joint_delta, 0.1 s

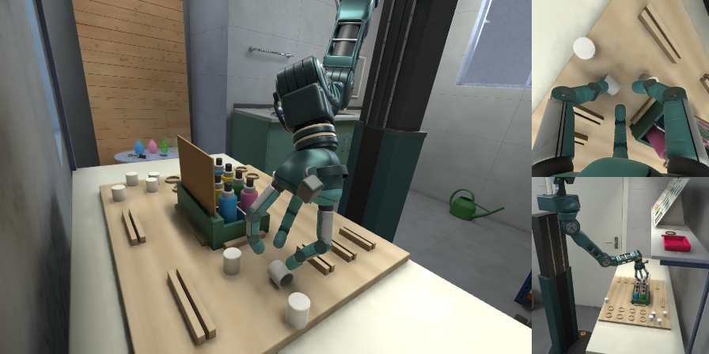R joints -51 33 64 26 -74 101, 420 441 930, 32 3 -95, 50 -85 14, 41, tips 0 -29 152, 25 14 151, -24 14 152. Torso joints 790. Base. Camera 536 728 1158, -27 -89 -35, -96 27 8

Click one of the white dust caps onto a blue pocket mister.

R520528454552431371498t500499501i502501501m498501501
